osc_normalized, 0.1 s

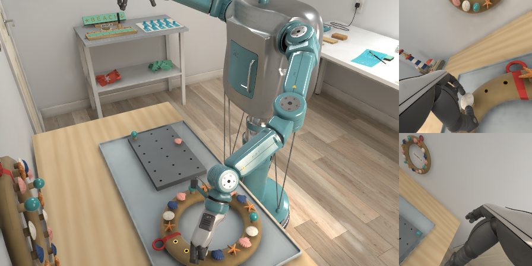R 490 -170 535, 0 -1 -100, 100 0 0, 96, tips 15 -12 123, 21 106 124, 4 106 125. L 598 564 48, 1 2 -100, -77 -64 -2, 18, tips 17 -23 106, 17 -68 108, 6 -45 65. Base. Camera 838 1033 820, -37 -73 -57, -89 45 0

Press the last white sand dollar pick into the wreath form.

[0.000, 0.000, 0.000, 0.000, 0.000, 0.000, -1.00, 0.000, 0.000, 0.000, 0.000, 0.000, 0.000, 0.000, 0.000, 0.000, -0.005, -0.001, -0.031, 0.000, 0.000, 0.000, 0.72, 0.000, 0.000, 0.000, 0.000, 0.000, 0.000, 0.000, 0.000, 0.000, 0.000, 0.000, 0.000]
